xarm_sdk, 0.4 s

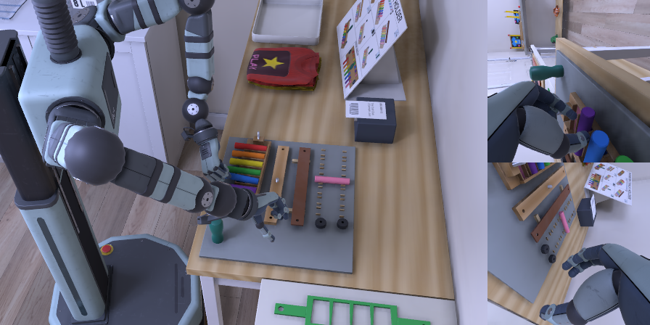R 482 -310 937, 46 -27 -85, 50 87 0, 51, tips 13 8 105, 20 71 105, 5 71 105, -8 34 56. L 381 -61 830, 57 -17 -80, 28 96 0, 12, tips 13 -22 104, 13 -55 105, 5 -38 53, -8 -35 47. Base. Camera 379 -1062 1908, 4 70 -71, 100 -9 -4
right.set_servo_cartesian([482.3, -310.0, 937.1, -179.8, 32.0, 150.1])
right.set_gripper_position(540)
right.move_thumb(12.7, 7.6, 104.8)
right.move_index(20.1, 71.4, 105.5)
right.move_middle(5.2, 71.4, 105.4)
right.move_ring(-8.5, 34.0, 55.7)
left.set_servo_cartesian([381.0, -60.6, 829.5, 179.9, 36.6, 163.6])
left.set_gripper_position(123)
left.move_thumb(12.9, -22.1, 103.9)
left.move_index(12.9, -54.9, 105.1)
left.move_middle(5.3, -37.8, 52.6)
left.move_ring(-8.4, -34.9, 47.2)
base.move(0.0, 0.0, 0.0)

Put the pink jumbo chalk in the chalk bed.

right.set_servo_cartesian([482.2, -309.9, 937.2, -179.8, 32.1, 150.1])
right.set_gripper_position(543)
right.move_thumb(12.9, 8.1, 105.0)
right.move_index(19.4, 71.9, 105.4)
right.move_middle(5.2, 71.4, 105.5)
right.move_ring(-8.4, 34.0, 55.0)
left.set_servo_cartesian([467.3, -56.0, 840.9, 179.9, 35.8, 164.8])
left.set_gripper_position(143)
left.move_thumb(12.7, -19.9, 104.1)
left.move_index(12.9, -57.0, 105.1)
left.move_middle(5.3, -36.8, 58.8)
left.move_ring(-8.4, -33.9, 51.2)
base.move(0.0, 0.1, 0.0)
